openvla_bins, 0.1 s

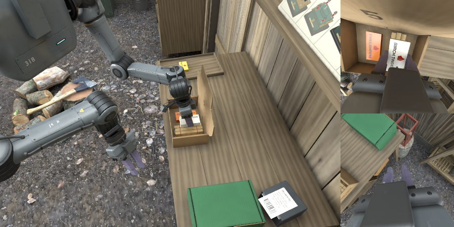R -114 189 865, 47 82 34, -57 57 -59, 26. L 86 25 1140, 25 60 75, 10 76 -64, 49. Base. Camera 989, -5 -65 -76

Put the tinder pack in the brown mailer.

128 128 128 128 128 128 70 128 132 133 128 128 128 127 128 128 128
